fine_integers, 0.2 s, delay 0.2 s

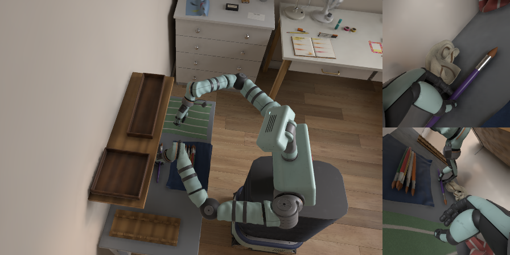R 631 -221 868, 4 5 -100, 59 81 7, 16, tips 13 25 104, 18 53 105, 4 54 106. L 711 3 812, 0 0 -100, -100 0 0, 8, tips 13 -28 104, 18 -49 106, 4 -48 105. Base. Camera 523 629 2111, 3 -55 -83, -99 -12 4
63109,-22107,86765,9678,29620,1014,1588,1288,2486,10423,1766,5315,10528,391,5352,10558,71059,346,81241,-22176,22236,9,751,1288,-2835,10394,1807,-4879,10551,355,-4812,10523,0,0,0

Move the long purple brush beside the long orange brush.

63109,-22116,86755,9678,29621,1015,1616,1299,2496,10424,1768,5294,10523,393,5344,10561,70733,117,82362,-22129,22286,24,0,1375,-3458,10205,1780,-4466,10436,361,-4537,10433,-1,0,-5
